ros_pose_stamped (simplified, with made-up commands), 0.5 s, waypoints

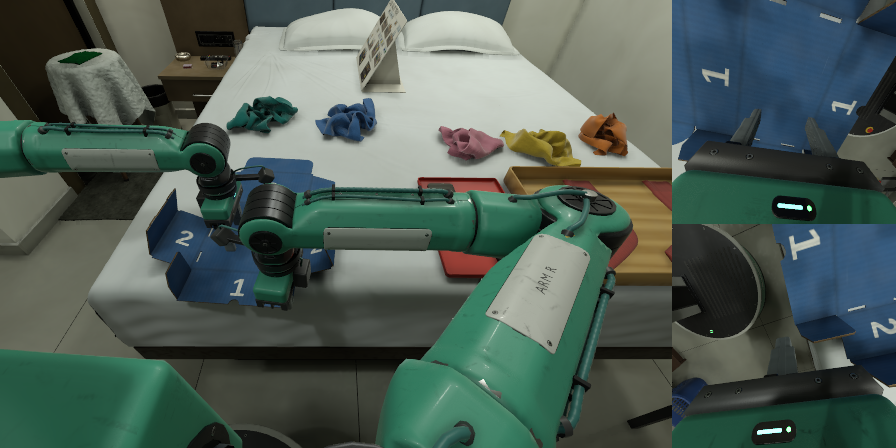R 381 -138 768, 1 0 -100, 100 -8 1, 0. L 545 6 757, 0 -1 -100, -100 -6 0, 66. Base. Camera 99 -236 1262, 70 3 -72, 6 -100 2
right_pose: {position: {x: 0.3809, y: -0.1383, z: 0.7680}, orientation: {x: 0.734, y: 0.679, z: 0.004, w: 0.003}}
right_gripper: {position: 0.0000}
left_pose: {position: {x: 0.5452, y: 0.0062, z: 0.7572}, orientation: {x: 0.728, y: -0.686, z: 0.002, w: 0.002}}
left_gripper: {position: 0.0660}
base: {forward: 0.0000, left: 0.0000, turn_left: 0.000}

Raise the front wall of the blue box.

right_pose: {position: {x: 0.3846, y: -0.1374, z: 0.7558}, orientation: {x: 0.709, y: 0.705, z: 0.005, w: 0.002}}
left_pose: {position: {x: 0.5441, y: 0.0033, z: 0.7506}, orientation: {x: 0.701, y: -0.713, z: 0.004, w: 0.001}}
left_gripper: {position: 0.0690}
base: {forward: 0.0001, left: 0.0001, turn_left: 0.000}
